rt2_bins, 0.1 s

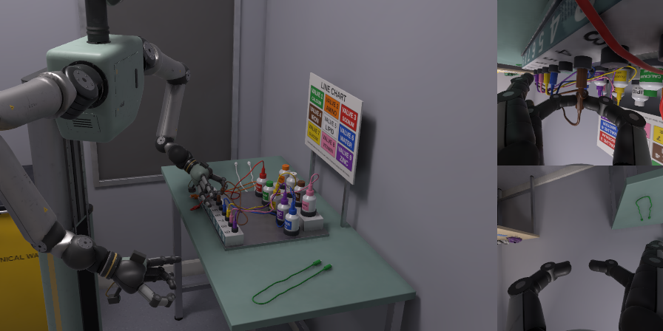R 422 -506 227, 86 20 -47, -23 97 -1, 24, tips 0 -22 129, 23 99 132, 0 20 131, -23 102 129. L 364 289 106, 83 -35 -43, 39 92 0, 6, tips 0 13 129, 23 -77 145, 0 -11 131, -23 -84 143. Base. Camera 743 -1524 993, -14 91 -39, 99 17 3

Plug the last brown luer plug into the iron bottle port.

0 128 128 128 128 128 128 207 128 128 128 128 128 128 128 128 128 128 128 128 128 128 130 128 128 128 255 128 126 126 128 128 128 128 130 125 128 128 128 128 128 128
